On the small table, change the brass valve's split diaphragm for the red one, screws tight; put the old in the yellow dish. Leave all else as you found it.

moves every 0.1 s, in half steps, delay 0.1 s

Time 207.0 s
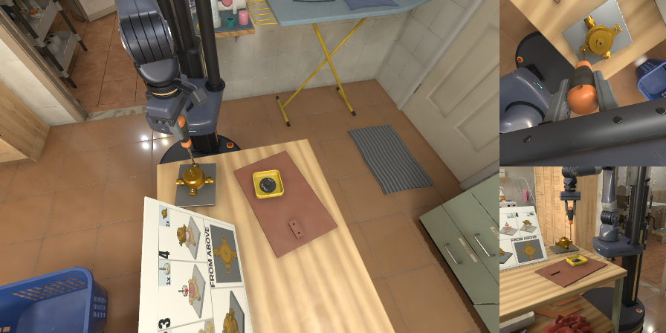C558 R459609344500600501474501404031e428532420

R500502500500544500500
hold
hold
hold
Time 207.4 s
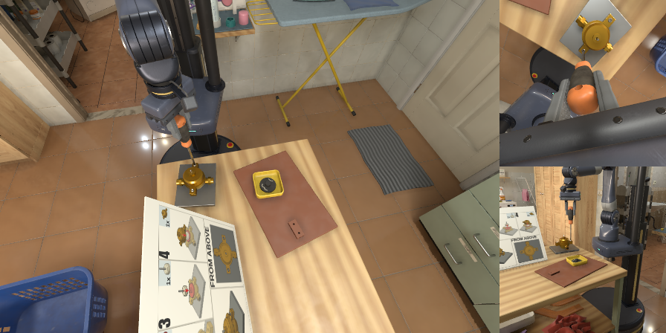C558 R459609344500600501452501412031e428532420

R498500501500500500507
R498494501499494498500
R496482505496492498500
R500466510491486497507
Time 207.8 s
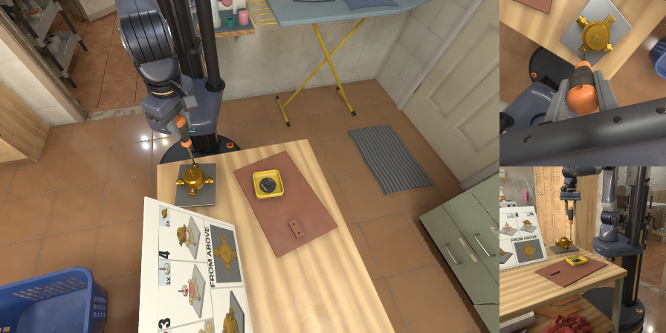C558 R459609344500600500454500411032e428532420

R511456516483454500500
R527456518476418504500
R539466514476402507500
R546478507480398509500
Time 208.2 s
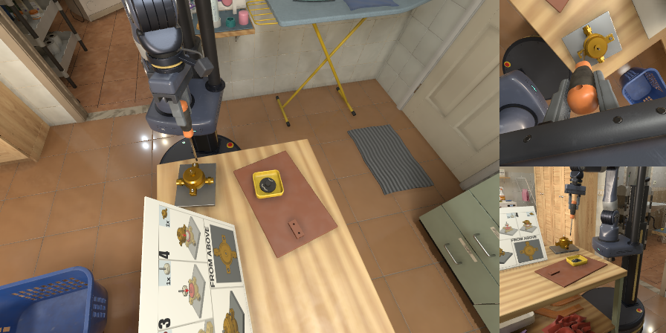C558 R463600347502599486497486401032e424531429

R552490498481398515500
R558502492485398520500
R560508488484398523500
R560510488484398523500
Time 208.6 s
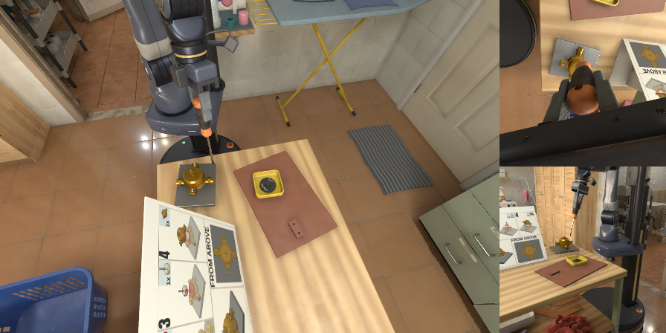C558 R476599346504597475569480430032e424531430

R558508489484400526500
R560508488483400529500
R560510488483400529500
R560510488482402530500
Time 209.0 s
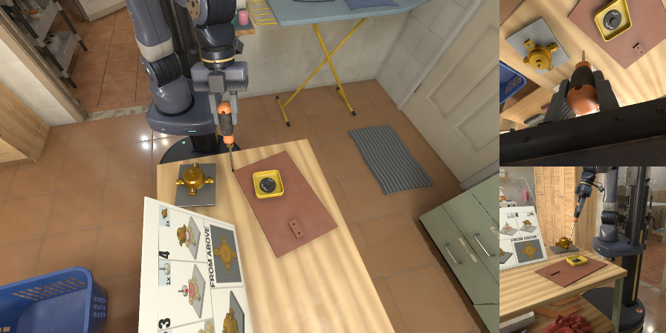C558 R488600344505595468599492492032e429532425

R560510488481402533500
R560510488480402534500
R559512486478402535500
R557512487478404538500
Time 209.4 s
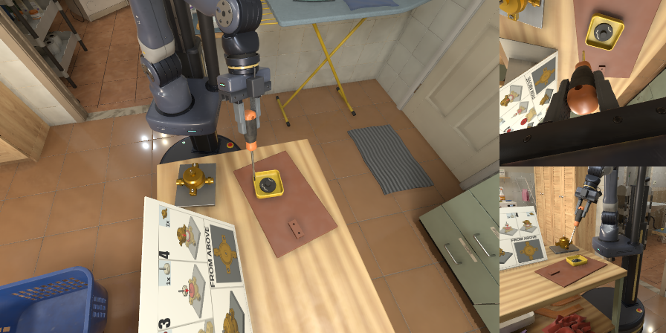C558 R503604340510591459570523567032e435533421

R557512487477404540500
R559512486477406540500
R559512486475406542500
R557512484471406542500
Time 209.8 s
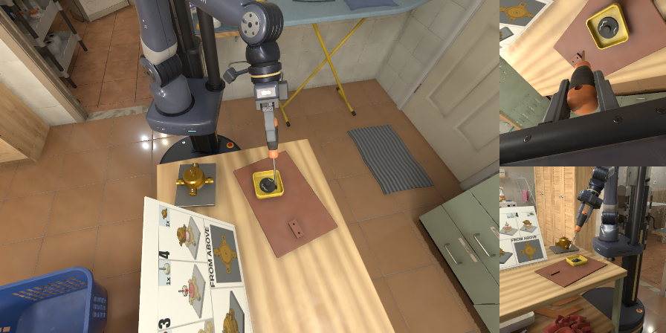C558 R515606337514587453509546588032e442535417

R556512485471408542500
R556514485470410545500
R557520484470410548500
R555526484470412548500
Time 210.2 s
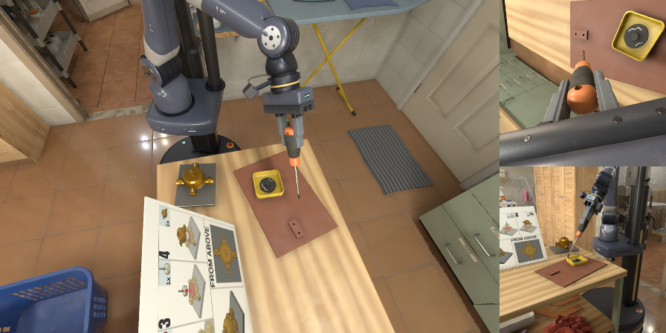C558 R529610333521582446430551549032e450538413

R550534484468414552500
R549542486468416552500
R546544485471422549500
R539544485474430543500
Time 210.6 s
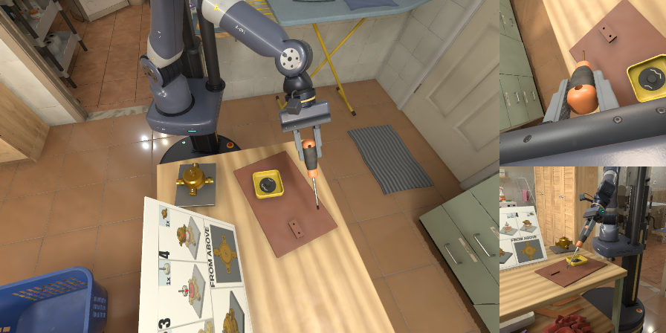C558 R541619330526578443403520484032e459543408

R521542492484456526500
R506540501492482510500
R491540516
R482544527
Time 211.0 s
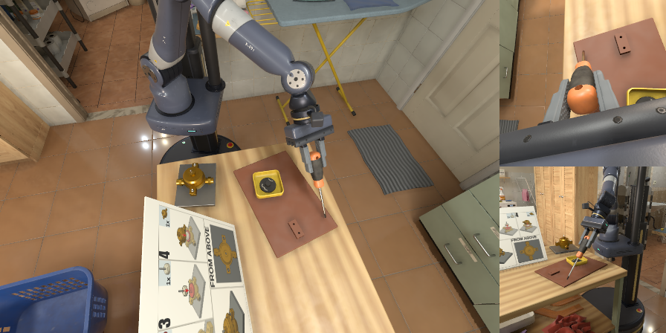C558 R546629329528577442410500456032e465547405

R478550538500500500507
R477560540
R479570537
R480572531
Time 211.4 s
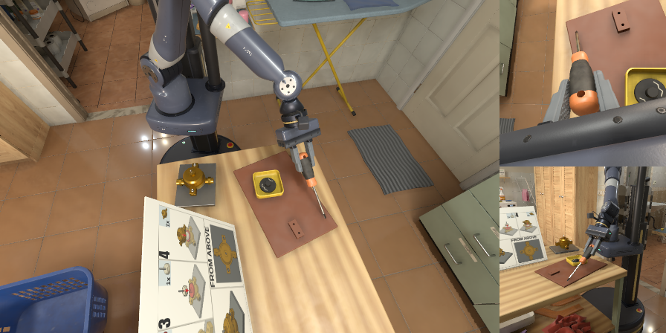C558 R542638335529576441410500456032e465546407

R486564525
R490554517
R492542510
R495532506
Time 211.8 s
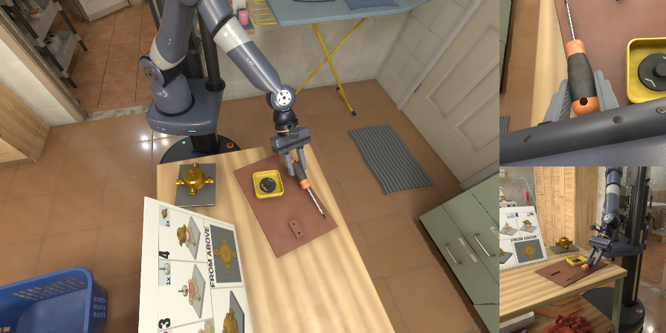C558 R539654341529576442410500456032e470549405

R496518505
R497506502501500502516
hold
hold
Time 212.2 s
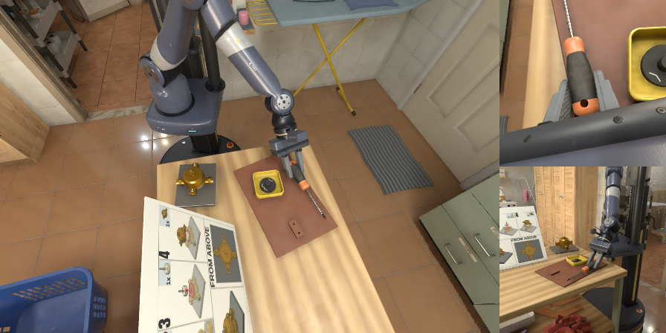C558 R539657341528577442410500456036e472551405

hold
hold
hold
R497482502
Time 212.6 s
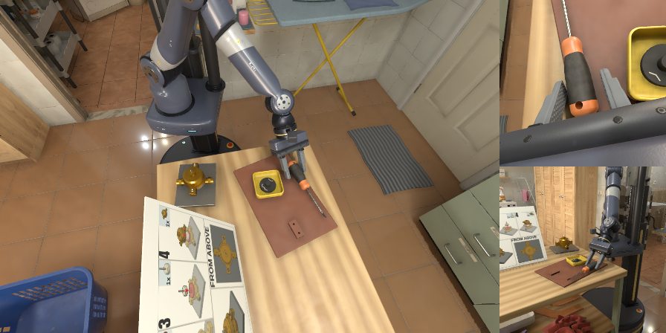C558 R539657341528577442410500456048e472551405

R496462505
R494440509
R494424512500500500522
R491410519
